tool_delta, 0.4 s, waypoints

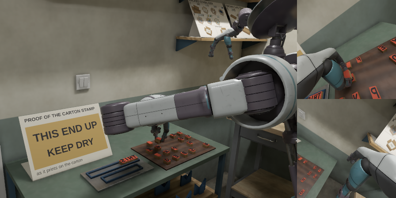R 444 133 1560, 0 100 0, -66 0 75, 119, tips 21 -14 152, 30 130 154, 6 130 155. L 86 594 1353, -1 100 0, 73 1 -69, 15, tips 21 -32 153, 24 -82 155, 9 -54 85. Base. Camera 1500, 1 26 96, 100 -4 0

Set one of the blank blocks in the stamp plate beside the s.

R501500499500500500500 L382493485499500503485t501489498i502511497m500500495 B500500500
